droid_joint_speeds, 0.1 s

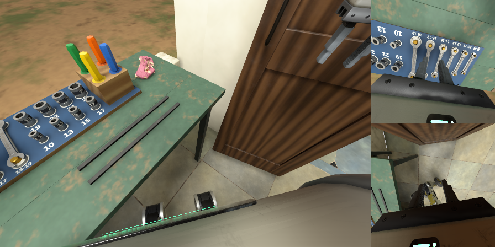R joints 107 85 -79 111 -78 115 -121, 331 -409 215, 0 0 -100, -51 -86 0, 43. L joints 115 99 -97 114 94 -108 -124, 297 461 145, 0 1 -100, -64 77 0, 27. Torso joints 325. Base. Head -12 55. Camera 111 -15 387, 56 -12 -82, -21 -98 0

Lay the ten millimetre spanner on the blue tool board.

[0.00, 0.00, 0.00, -0.01, 0.00, 0.00, -0.01, 0.61, 0.00, -0.12, 0.05, 0.04, 0.08, -0.03, 0.17, 0.76, 0.000, 0.000, 0.000, 0.00, 0.00, 0.00]
